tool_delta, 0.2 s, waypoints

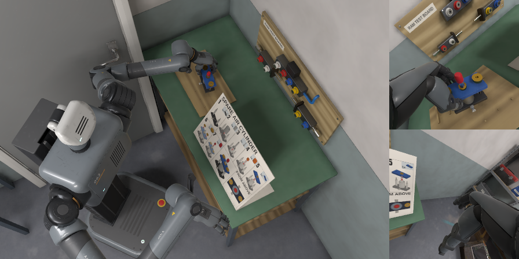R 4 1450 292, 0 100 0, 91 0 -41, 96, tips 17 -13 122, 29 106 124, 6 107 125, -18 107 121. L -5 1616 1013, 3 100 -6, -94 1 -33, 42, tips 16 -18 124, 26 -76 125, 6 -76 125, -14 -43 56. Camera 1745, -3 91 40, 100 4 0

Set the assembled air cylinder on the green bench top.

R499500500500500500500 L501501497500500500485t504468491i499515497m500515495r500500501
